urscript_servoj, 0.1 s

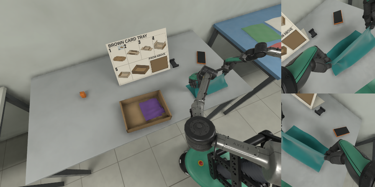R joints 61 40 -68 90 57 -67 45, 531 -111 893, -27 15 -95, 96 12 -25, 0, tips 17 43 125, 22 52 126, 7 50 127, -13 47 122, -27 49 110. L joints 66 43 -77 94 61 -62 47, 515 108 887, -27 -14 -95, -95 17 25, 0, tips 14 -40 125, 21 -51 126, 3 -48 125, -12 -47 122, -28 -49 109. Torso joints 315. Base. Camera 203 612 1601, 49 -16 -86, -38 -93 -4
servoj([1.0571, 0.6895, -1.1879, 1.5791, 1.0013, -1.1662, 0.7886]) # right
rq_move(255) # right
set_thumb([0.017, 0.043, 0.125]) # right
set_index([0.022, 0.052, 0.126]) # right
set_middle([0.007, 0.050, 0.127]) # right
set_ring([-0.013, 0.047, 0.122]) # right
set_little([-0.027, 0.049, 0.110]) # right
servoj([1.1477, 0.7456, -1.3473, 1.6345, 1.0643, -1.0762, 0.8168]) # left
rq_move(255) # left
set_thumb([0.014, -0.040, 0.125]) # left
set_index([0.021, -0.051, 0.126]) # left
set_middle([0.003, -0.048, 0.125]) # left
set_ring([-0.012, -0.047, 0.122]) # left
set_little([-0.028, -0.049, 0.109]) # left
set_torso([0.315])
set_base([0.000, 0.000, 0.0000])

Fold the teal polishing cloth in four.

servoj([1.0879, 0.6079, -1.1826, 1.4161, 1.0847, -1.2082, 0.6972]) # right
set_thumb([0.019, 0.074, 0.111]) # right
set_index([0.019, 0.032, 0.117]) # right
set_middle([0.005, 0.038, 0.121]) # right
set_ring([-0.013, 0.048, 0.122]) # right
servoj([1.1686, 0.6639, -1.3402, 1.4785, 1.1701, -1.1291, 0.7183]) # left
set_thumb([0.019, -0.071, 0.110]) # left
set_index([0.019, -0.032, 0.117]) # left
set_middle([0.004, -0.041, 0.121]) # left
set_ring([-0.012, -0.048, 0.122]) # left
set_base([0.000, 0.000, 0.0001])
